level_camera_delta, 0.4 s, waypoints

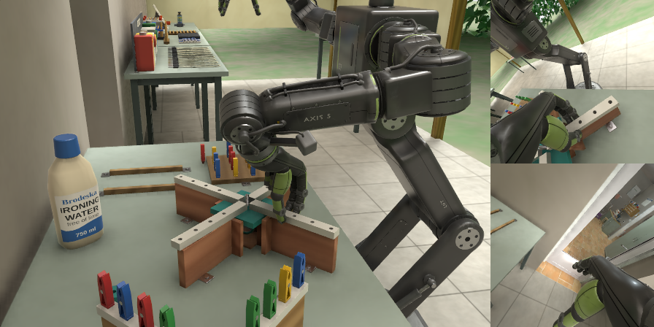R -16 81 1536, 0 100 0, -100 0 -8, 96, tips 15 -12 123, 21 106 124, 4 106 125, -13 107 122, -28 104 102. L 75 376 696, 2 100 -3, -62 -1 -79, 15, tips 16 -31 124, 24 -61 125, 6 -61 125, -10 -43 56, -22 -41 51. Base. Camera 464, 0 38 93, 100 0 0

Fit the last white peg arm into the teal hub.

R500500500t500500500 L500501500500499500508t500505500i500495500m500495500r500500500l501501501 B500500500
